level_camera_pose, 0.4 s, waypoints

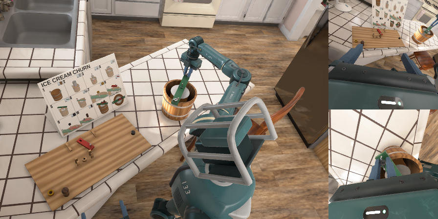R 273 949 1114, -1 100 0, 76 0 -65, 17. L -70 852 294, -27 45 85, 93 -10 35, 110. Base. Camera 1150, 11 75 65, 99 -15 0
R568737529499600500576500435017 L483713323473545585593490535110 B500500500

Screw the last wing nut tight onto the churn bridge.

R569738529500600500536500407040
